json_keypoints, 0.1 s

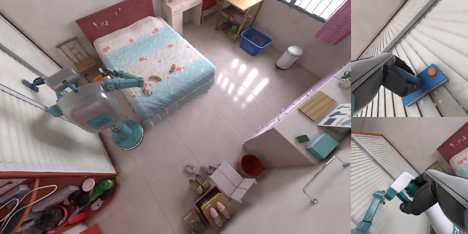R 430 -203 1009, 4 100 1, 100 -4 8, 33, tips 14 21 124, 19 74 125, 4 63 124. L 678 440 1052, -6 100 0, -100 -6 0, 21, tips 15 -26 124, 22 -62 125, 5 -62 125. Base. Camera -921 -380 2123, 36 -19 -91, -54 -84 -4
{"right": {"points": [425.3, -322.4, 1007.7, 403.9, -201.4, 1006.8, 456.4, -203.6, 1011.0], "thumb": [13.8, 20.8, 123.6], "index": [19.5, 73.7, 125.3], "middle": [4.1, 63.1, 124.2]}, "left": {"points": [685.3, 320.6, 1051.4, 657.7, 439.2, 1051.7, 698.9, 441.6, 1051.8], "thumb": [14.7, -25.8, 123.8], "index": [21.7, -62.0, 124.7], "middle": [5.2, -62.2, 124.7]}, "base": [0.0, 0.0, 0.000]}

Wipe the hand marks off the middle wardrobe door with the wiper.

{"right": {"points": [425.1, -321.2, 1010.3, 411.1, -200.6, 1009.0, 448.5, -202.1, 1012.3], "thumb": [15.5, 28.4, 122.7], "index": [20.1, 68.4, 124.9], "middle": [4.4, 60.9, 123.4]}, "left": {"points": [667.2, 325.9, 1045.1, 647.8, 445.0, 1044.7, 674.1, 446.4, 1044.7], "thumb": [18.0, -59.2, 110.9], "index": [19.5, -44.6, 118.8], "middle": [5.4, -50.0, 119.6]}}
